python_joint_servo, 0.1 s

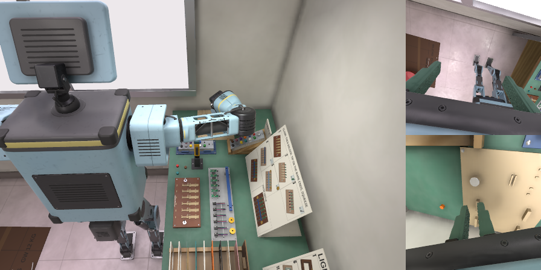R joints 79 81 -97 100 -120 57 15, 403 -561 94, 25 -25 -94, -24 92 -31, 16. L joints -18 146 38 97 137 -83 36, 418 261 475, 0 0 -100, 0 -100 0, 110. Torso joints 513. Base. Camera -574 -401 1146, 63 -2 -77, -3 -100 0
right.servo_j([1.378, 1.419, -1.692, 1.737, -2.096, 1.003, 0.254])
right.gripper.move(0.016)
left.servo_j([-0.306, 2.541, 0.669, 1.699, 2.398, -1.441, 0.626])
left.gripper.move(0.110)
torso.move(0.513)
base.move(0.000, 0.000, 0.000)

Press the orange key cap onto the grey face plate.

right.servo_j([1.433, 1.386, -1.750, 1.566, -2.032, 0.880, 0.395])
left.servo_j([-0.306, 2.541, 0.669, 1.698, 2.398, -1.442, 0.626])
